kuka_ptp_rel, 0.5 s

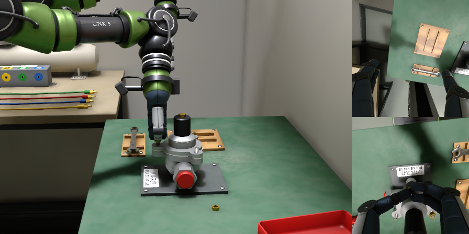R joints -32 -3 89 -34 -107 -62, 386 -98 97, 0 0 -100, 0 100 0, 0, tips 0 -8 128, 12 8 131, -12 7 131. L joints 13 -6 110 42 -105 94, 419 224 203, 0 -1 -100, 11 -99 1, 126, tips 0 75 145, 12 -74 147, -12 -74 147. Torso joints 815. Base. Camera 366 -1021 457, 6 95 -32, 100 -6 0

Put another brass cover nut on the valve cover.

R: PTP_REL {A1 -0.14, A2 0.07, A3 -0.93, A4 0.18, A5 0.63, A6 0.63}
